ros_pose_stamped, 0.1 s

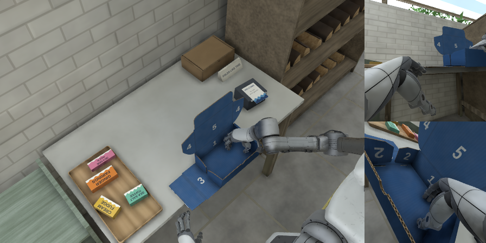R 570 -62 818, 1 0 -100, 90 44 1, 56, tips 13 14 133, 25 87 135, 7 86 135, -12 87 132. L 465 307 751, 49 -70 -52, -77 -5 -64, 96, tips 10 5 134, 25 -107 136, 6 -107 136, -11 -107 131. Base. Camera 81 634 2173, 46 -37 -81, -67 -74 -4
right_pose: {position: {x: 0.5705, y: -0.0618, z: 0.8180}, orientation: {x: 0.531, y: 0.848, z: 0.001, w: 0.007}}
right_gripper: {position: 0.0565}
right_thumb: {thumb_x: 0.0126, thumb_y: 0.0140, thumb_z: 0.1333}
right_index: {index_x: 0.0250, index_y: 0.0871, index_z: 0.1350}
right_middle: {middle_x: 0.0065, middle_y: 0.0862, middle_z: 0.1349}
right_ring: {ring_x: -0.0116, ring_y: 0.0874, ring_z: 0.1315}
left_pose: {position: {x: 0.4654, y: 0.3065, z: 0.7506}, orientation: {x: 0.538, y: -0.687, z: 0.488, w: 0.027}}
left_gripper: {position: 0.0955}
left_thumb: {thumb_x: 0.0095, thumb_y: 0.0049, thumb_z: 0.1338}
left_index: {index_x: 0.0246, index_y: -0.1069, index_z: 0.1358}
left_middle: {middle_x: 0.0061, middle_y: -0.1068, middle_z: 0.1356}
left_ring: {ring_x: -0.0113, ring_y: -0.1075, ring_z: 0.1311}
base: {forward: 0.0000, left: 0.0000, turn_left: 0.000}

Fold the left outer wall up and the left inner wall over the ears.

right_pose: {position: {x: 0.5699, y: -0.0621, z: 0.8043}, orientation: {x: 0.530, y: 0.848, z: 0.006, w: 0.008}}
right_gripper: {position: 0.0414}
right_thumb: {thumb_x: 0.0136, thumb_y: 0.0220, thumb_z: 0.1344}
right_index: {index_x: 0.0250, index_y: 0.0853, index_z: 0.1352}
right_middle: {middle_x: 0.0065, middle_y: 0.0864, middle_z: 0.1354}
right_ring: {ring_x: -0.0116, ring_y: 0.0869, ring_z: 0.1315}
left_pose: {position: {x: 0.4669, y: 0.2881, z: 0.7548}, orientation: {x: 0.539, y: -0.688, z: 0.485, w: 0.027}}
left_gripper: {position: 0.0953}
left_thumb: {thumb_x: 0.0100, thumb_y: 0.0048, thumb_z: 0.1338}
left_index: {index_x: 0.0246, index_y: -0.1072, index_z: 0.1360}
left_middle: {middle_x: 0.0061, middle_y: -0.1069, middle_z: 0.1356}
left_ring: {ring_x: -0.0113, ring_y: -0.1076, ring_z: 0.1311}
base: {forward: -0.0001, left: 0.0000, turn_left: 0.000}
